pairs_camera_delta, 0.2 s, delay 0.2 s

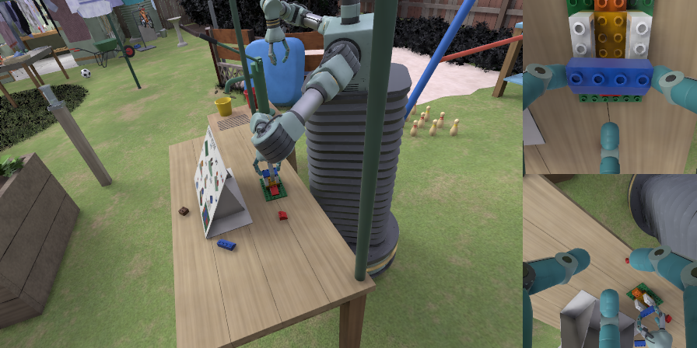R 80 -556 1342, 16 78 60, 45 48 -75, 39, tips 0 -28 146, 24 14 146, -24 14 146. L 39 -2 1173, 16 78 60, 74 -50 45, 66, tips 0 43 146, 38 -22 147, -32 -18 146. Base. Camera 802, -16 -78 -60

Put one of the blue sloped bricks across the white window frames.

R: position x=+0 y=+0 z=+0 thumb thumb_x=+0 thumb_y=+0 thumb_z=+0 index index_x=+0 index_y=+0 index_z=+0 middle middle_x=+1 middle_y=+0 middle_z=+1 | L: position x=+1 y=+3 z=+2 grip=-15 thumb thumb_x=+0 thumb_y=-5 thumb_z=-1 index index_x=-6 index_y=+6 index_z=-1 middle middle_x=+0 middle_y=+0 middle_z=+0 | base forward=+0 left=+0 turn_left=+0.0
